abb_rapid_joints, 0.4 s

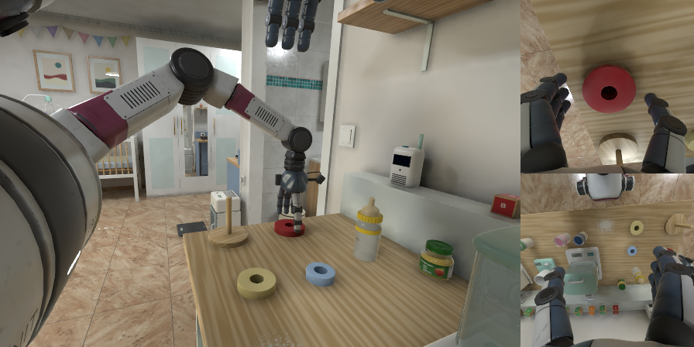R joints 165 5 74 61 -33 -111 -31, 461 -3 430, 0 0 -100, 0 100 0, 126, tips 0 -75 145, 23 74 147, 0 74 147, -23 74 147. L joints 146 27 14 76 -33 -59 82, 658 374 41, 0 0 -100, -26 -97 0, 116, tips 0 67 145, 23 -66 147, 0 -66 147, -23 -66 147. Torso joints 135. Camera 302 -240 324, 37 91 -21, 93 -37 3
T_ROB_R: MoveAbsJ [164.8,4.8,74.4,61.4,-32.8,-110.7,-30.9], vmax, fine, tool0;
T_ROB_R: g_MoveTo 126.1;
T_ROB_R: Set_thumb [0.0,-75.3,145.1];
T_ROB_R: Set_index [23.0,73.6,146.7];
T_ROB_R: Set_middle [0.0,73.6,146.7];
T_ROB_R: Set_ring [-23.0,73.6,146.7];
T_ROB_L: MoveAbsJ [145.9,27.0,13.7,76.2,-32.8,-59.3,81.5], vmax, fine, tool0;
T_ROB_L: g_MoveTo 115.5;
T_ROB_L: Set_thumb [0.0,67.3,145.0];
T_ROB_L: Set_index [23.0,-65.9,146.5];
T_ROB_L: Set_middle [0.0,-65.9,146.5];
T_ROB_L: Set_ring [-23.0,-65.9,146.5];
Set_torso [134.6];

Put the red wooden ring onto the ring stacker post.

T_ROB_L: MoveAbsJ [145.3,26.8,13.2,77.6,-33.2,-57.7,81.7], vmax, fine, tool0;
T_ROB_L: g_MoveTo 92.4;
T_ROB_L: Set_thumb [0.0,55.3,145.0];
T_ROB_L: Set_index [23.0,-53.3,146.6];
T_ROB_L: Set_middle [0.0,-53.3,146.6];
T_ROB_L: Set_ring [-23.0,-53.3,146.6];
